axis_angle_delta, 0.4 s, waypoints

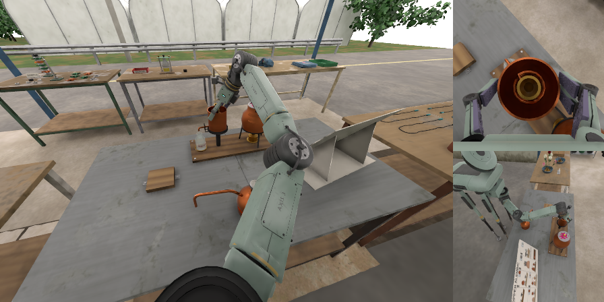R 885 -147 1006, 32 38 -87, 76 -64 0, 101. Base. Head -15 40. Camera 238 -22 1325, 74 -20 -64, -26 -97 0

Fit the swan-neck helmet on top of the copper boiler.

position: 0.0 0.0 0.6; rotation: -0.42 0.91 -0.03 0.1; gripper: 11.0
base: 0.0 0.0 0.0
